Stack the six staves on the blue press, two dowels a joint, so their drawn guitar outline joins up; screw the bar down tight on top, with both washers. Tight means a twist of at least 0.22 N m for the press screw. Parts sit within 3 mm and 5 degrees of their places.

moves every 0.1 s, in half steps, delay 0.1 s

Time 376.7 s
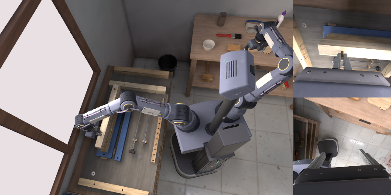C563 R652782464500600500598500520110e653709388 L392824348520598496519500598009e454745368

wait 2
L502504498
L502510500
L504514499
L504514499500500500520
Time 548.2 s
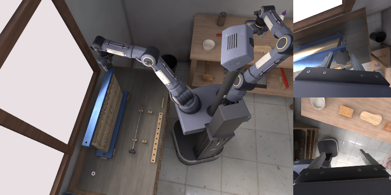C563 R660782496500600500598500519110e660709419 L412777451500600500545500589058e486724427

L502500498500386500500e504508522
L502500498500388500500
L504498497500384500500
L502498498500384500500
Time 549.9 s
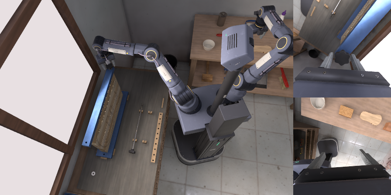C563 R660782496500600500598500519110e660709419 L412777451500600500407500464058e488729437

hold
L502498498500500500460
L502498498502500500490
L502498498502526500490
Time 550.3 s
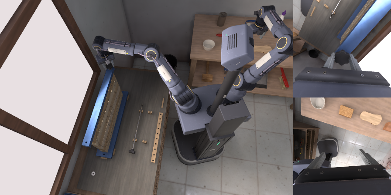C563 R660782496500600500598500519110e660709419 L412777451500600500407500464045e488729437

L502498498502570500490
L502500498502602500500e500494490
L504500497502614500500
L504500499502614500500
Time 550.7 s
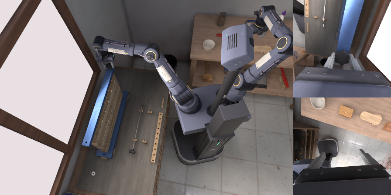C563 R660782496500600500598500519110e660709419 L412777451500600500401500516045e488728436

L504500499502614500500
L504500497502616500500
L504500497502616500500
L504500497502614500500
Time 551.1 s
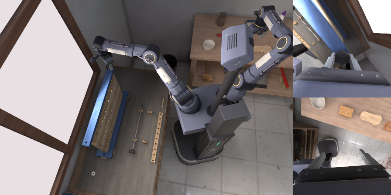C563 R660782496500600500598500519110e660709419 L412777451500600500446500584045e488726432

L504500497502614498500e496498489
L504500497500616498500
L504500497500616498500
L504500497500616498500
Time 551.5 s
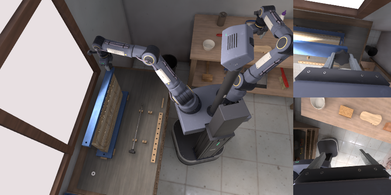C563 R660782496500600500598500519110e660709419 L412777451500600500525500597045e487725429

L504500497500616498500
L504500497500616498500
L504500497500614498500
L504500497500616498500
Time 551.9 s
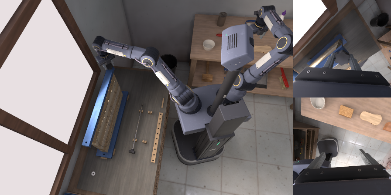C563 R660782495500600500598500519110e660709419 L412777452500600500589500546045e486724425

L504500497500614500500
L503500495500614500500e496500493
L503500495500614500500
L504500497500616500500
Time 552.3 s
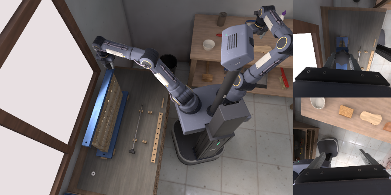C563 R660782496500600500598500519110e660709419 L412777452500600500594500465045e485723422

L504500497500616500500
L504500497500612500500
L502500498500614500500
L502500498500604500500
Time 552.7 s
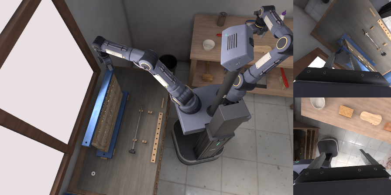C563 R660782496500600500598500519110e660709419 L412777451500600500537500407045e484723420

L502500498500586500500
L502498498500558500500
L502498498500526500500
L502498498500506500500
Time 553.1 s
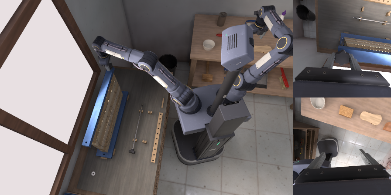C563 R660782496500600500598500519110e660709419 L412777451500600500484500401045e483723418

hold
hold
L502498498500500500514
L502498498500500500513
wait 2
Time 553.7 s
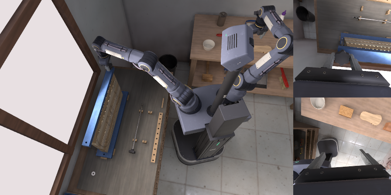C563 R660782496500600500598500519110e660709419 L412777451500600500483500401054e483723418

hold
hold
L502500498500476500500
L502500498500430500500
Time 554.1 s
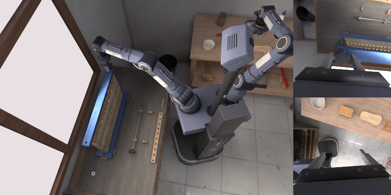C563 R660782496500600500598500519110e660709419 L412777451500600500485500401058e483723418

L504498497500398500500
L504498499500388500500e507500517
L502498500500386500500
L502498500500384500500
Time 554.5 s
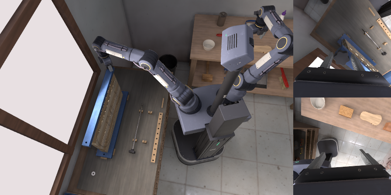C563 R660782495500600500598500519110e660709419 L412777451500600500554500416058e484723419

L502498498500384500500
L502498498500384500500
L502498498500386500500
L502498498500386500500
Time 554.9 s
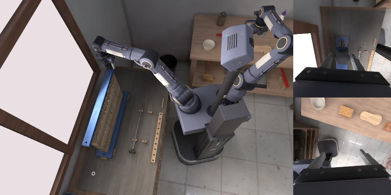C563 R660782495500600500598500519110e660709419 L412777451500600500599500483058e485724422

L502498498500384500500
L502498498500384500500e506504521
L502498498500386500500
L502500500500388500500
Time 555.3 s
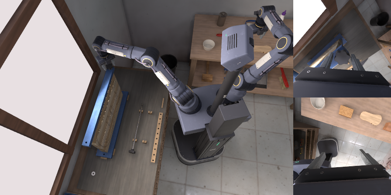C563 R660782495500600500598500519110e660709419 L412777451500600500579500562058e486724425

L502498498500384500500
L502498498500386500500
L502498498500386500500
L502500498500384500500
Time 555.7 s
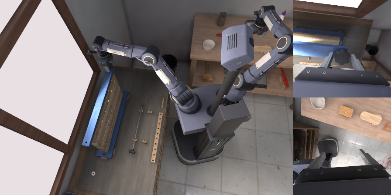C563 R660782495500600500598500519110e660709419 L412777451500600500507500600058e487725428

L502498498500384500500e504508522
L504498497500386500500
L502498498500388500500
L502498498500386500500
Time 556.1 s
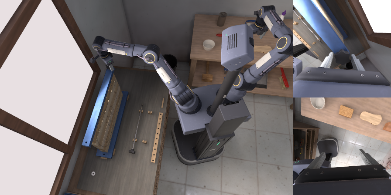C563 R660782496500600500598500519110e660709419 L412777451500600500430500572058e488726432

L502498498500386500500
L502500498500386500500
L502500498500394500500e504510520
L502498500500416500500
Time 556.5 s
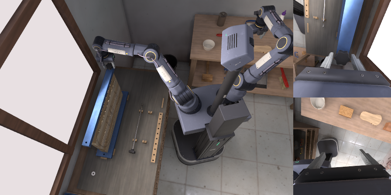C563 R660782496500600500598500519110e660709419 L412777451500600500400500498058e488728435

L502498500500446502500
L501498496500474502500
hold
L502498498
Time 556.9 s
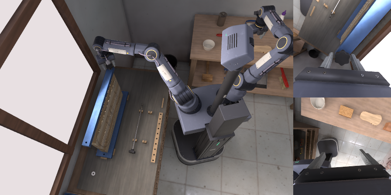C563 R660782496500600500598500519110e660708419 L412777451500600500407500464058e489729437

L502498500500502500460
L502498500500502500460
L502498498500500500460
hold
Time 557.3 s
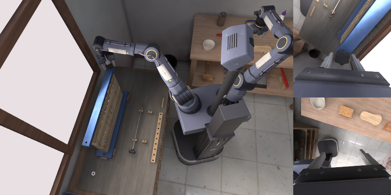C563 R660782496500600500598500519110e660708419 L412777451500600500406500465058e489729437

L502498498500500500460
L502498498500500500460
L502498498500500500490
L502498498500500500490
L502498498500526500490
L502498498500570500500
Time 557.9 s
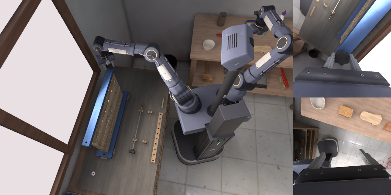C563 R660782496500600500598500519110e660708419 L412777451500600500406500465045e489729437

L502498498500604500500
L504498497500612500500
L504498499500614500500e498496488
L504498499500616500500
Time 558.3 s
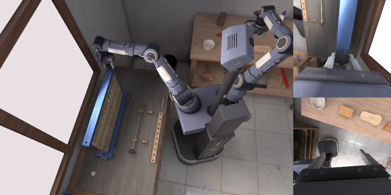C563 R660782496500600500598500519110e660708419 L412777451500600500404500527045e488727434

L504498499500618500500
L504498497500614500500
L504498497500616500500
L504498497500614500500
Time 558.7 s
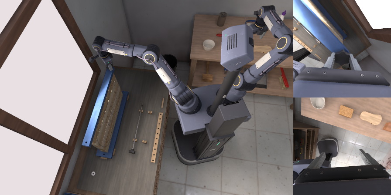C563 R659782496500600500598500519110e660709419 L412777451500600500456500590045e488726431

L504498497500616500500
L504498497500616500500
L504498497500616500500e496498491
L505498497500616500500
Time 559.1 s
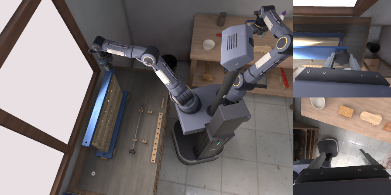C563 R659782496500600500598500519110e660709419 L412777451500600500536500593045e487725427

L504498497500614500500
L504498497500616500500
L503498495500616500500
L503498495500616500500
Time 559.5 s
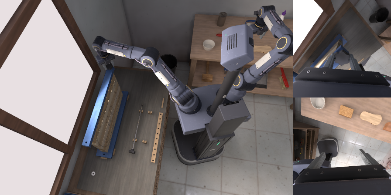C563 R660782495500600500598500519110e660709419 L412777452500600500593500536045e486724425

L503498495500616500500
L503498495500614500500
L503498495500616500500
L503498495500616500500
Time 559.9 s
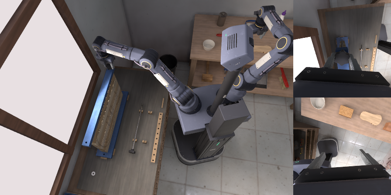C563 R660782496500600500598500519110e660709419 L412777452500600500589500455045e485723421

L503498495500614500500e497500495
L502498498500614500500
L502498498500606500500
L502498498500582500500
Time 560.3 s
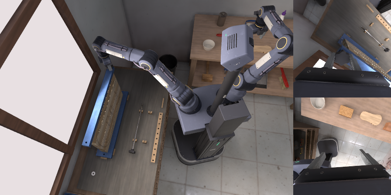C563 R660782496500600500598500519110e660709419 L412777451500600500526500403045e484723419

L502498498500556500500
L502498498500524500500
L502498498500508500500
hold
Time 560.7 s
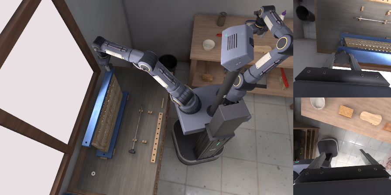C563 R660782496500600500598500519110e660709419 L412777451500600500484500401044e483723418

hold
L502498498500500500516
hold
hold
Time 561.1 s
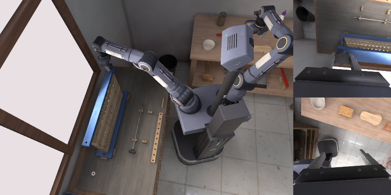C563 R660782496500600500598500519110e660709419 L412777451500600500483500401047e483723418

hold
hold
hold
L502498498500476500500
L502498498500436500500
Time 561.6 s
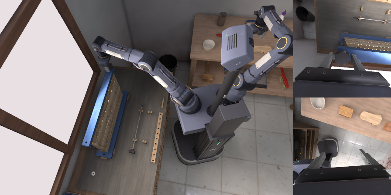C563 R660782496500600500598500519110e660709419 L412777451500600500485500401061e483724418

L502498500500406500500
L502498498500396500500
L502500498500396500500
L502500498500396500500
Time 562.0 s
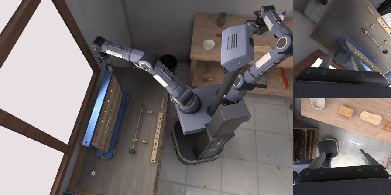C563 R660782496500600500598500519110e660709419 L412777451500600500549500413061e484724419

L504498497500396500500
L502498498500394500500e507500517
L502498498500408500500
L502498498500426500500
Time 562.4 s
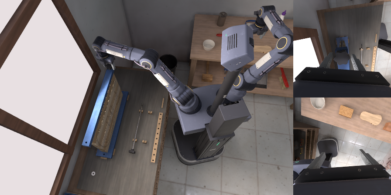C563 R660782495500600500598500519110e660709419 L412778451500600500595500470061e485723422

L502494498500454500500
L502486498500478500500
L502472498
L502458498
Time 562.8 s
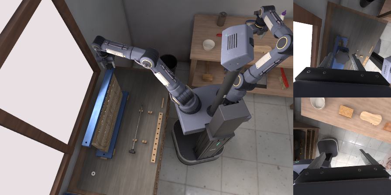C563 R660782496500600500598500519110e660709419 L412776451500600500600500499060e485724423

L504458499
L502466498
L502480498
L502490498
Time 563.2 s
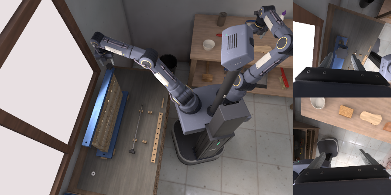C563 R660782496500600500598500519110e660709419 L412768451500600500600500498060e484724423

hold
hold
B497501500
B489504502
B478509504
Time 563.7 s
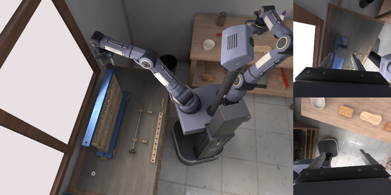C563 R660782495500600500598500519110e660709418 L412768451500600500600500498060e484725423

B466514506
B456518507
B447522508
B442524509
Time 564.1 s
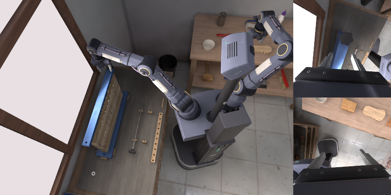C563 R655782483500600500598500520110e657709405 L409768435500600500600500500060e481724407

B439524510
B438524510
B441524509
B447522508
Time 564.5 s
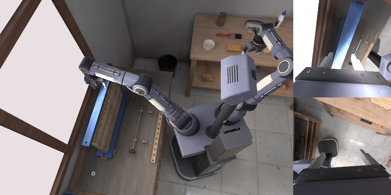C563 R648782458500600500597500523110e652709381 L402768403500600500600500503060e475725378

B454519507
B462515506
B474510505
B487505503
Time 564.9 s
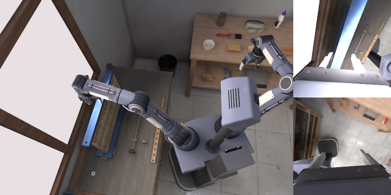C563 R642782438500600500597500525110e648709362 L398768378500600500600500505060e471725355

hold
hold
hold
hold
